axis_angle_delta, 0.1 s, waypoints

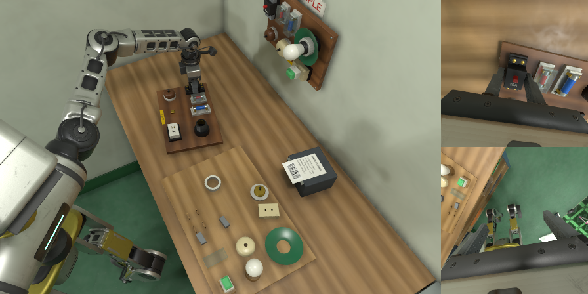R 352 -196 331, 0 0 -100, 0 -100 0, 110. L 193 708 46, 0 0 -100, 43 -90 0, 40. Base. Camera 499 -152 933, -13 55 -82, 98 22 -1

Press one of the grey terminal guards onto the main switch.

right position: 0.0 0.0 0.0
left position: 0.0 0.0 0.1; rotation: 0.03 -0.01 1.00 0.8
base: 0.1 0.0 0.0
